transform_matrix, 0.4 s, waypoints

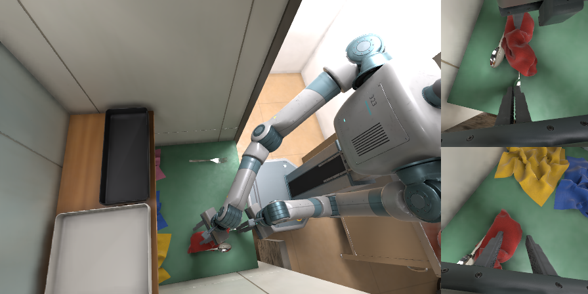R 666 235 830, 41 16 -90, 38 -93 0, 53. L 482 235 824, 39 14 -91, 34 -94 0, 5. Base. Camera 696 257 1850, -16 -38 -91, -98 13 12
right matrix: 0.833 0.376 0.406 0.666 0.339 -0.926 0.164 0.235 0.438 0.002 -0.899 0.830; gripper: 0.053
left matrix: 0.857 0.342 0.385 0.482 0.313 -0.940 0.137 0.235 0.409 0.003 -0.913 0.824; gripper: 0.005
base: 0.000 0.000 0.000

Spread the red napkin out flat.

right matrix: 0.831 0.374 0.413 0.668 0.336 -0.928 0.164 0.235 0.444 0.002 -0.896 0.821
left matrix: 0.861 0.339 0.379 0.482 0.309 -0.941 0.138 0.235 0.404 -0.001 -0.915 0.821; gripper: 0.001
